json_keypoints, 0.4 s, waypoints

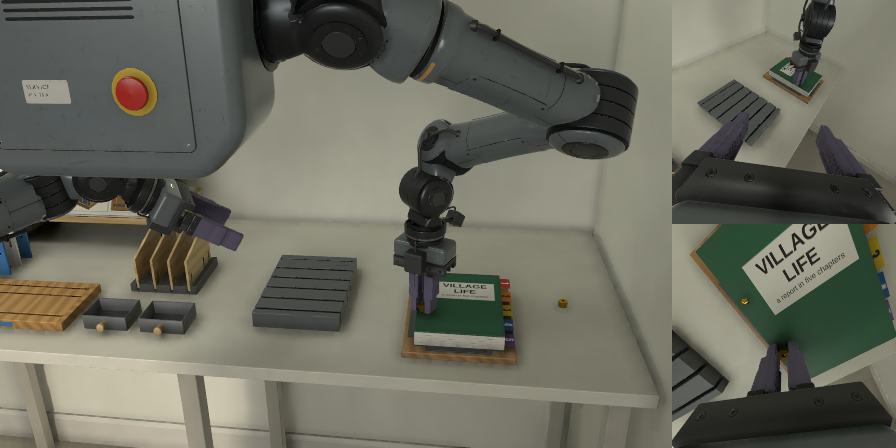R 326 -323 59, 0 0 -100, -39 -92 0, 15. L 223 -16 238, 39 -73 -56, -88 -47 0, 94. Base. Camera -711 -369 673, 90 17 -41, 17 -98 -4
{"right": {"points": [326.3, -323.1, 179.0, 333.3, -306.9, 59.0, 319.6, -339.0, 58.9]}, "left": {"points": [176.4, 71.3, 305.5, 173.3, -43.1, 237.9, 273.7, 10.9, 238.1]}, "base": [0.0, 0.0, 0.000]}

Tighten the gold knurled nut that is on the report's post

{"right": {"points": [326.2, -322.8, 179.0, 340.4, -318.9, 59.0, 312.4, -326.8, 59.0]}, "left": {"points": [176.5, 71.1, 305.3, 173.5, -43.3, 237.8, 273.9, 10.8, 238.0]}, "base": [0.0, -0.1, 0.000]}
